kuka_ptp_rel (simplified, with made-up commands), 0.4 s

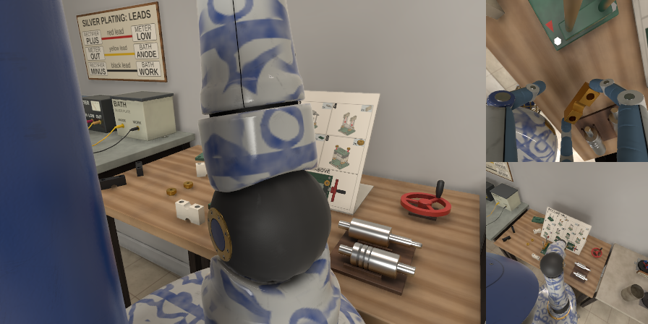R joints -63 13 -39 130 12 40 75, 354 154 81, 0 0 -100, 51 -86 0, 79, tips 0 -46 146, 43 23 147, -42 23 147. Torso joints 473. Base. Camera -167 -131 383, 77 54 -33, 56 -83 -4

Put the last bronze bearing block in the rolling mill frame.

PTP_REL {A1 3.59, A2 -1.20, A3 2.73, A4 -6.48, A5 -3.05, A6 6.54, A7 -29.63}
GRIP(63.3)
SET_index({index_x -2.0, index_y -0.4, index_z -0.1})
SET_middle({middle_x 2.1, middle_y 0.0, middle_z 0.0})
